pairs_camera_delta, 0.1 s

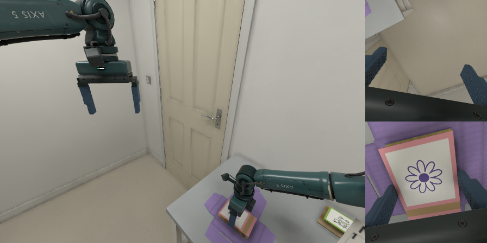R 220 374 585, 1 90 44, 69 -32 65, 87. L -185 -35 397, 0 89 45, -100 3 -5, 110. Base. Camera 628, 0 -89 -45

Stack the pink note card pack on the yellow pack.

R: position x=+1 y=+8 z=+7 grip=-6 | L: position x=+0 y=+0 z=+0 | base forward=+0 left=+0 turn_left=+0.0
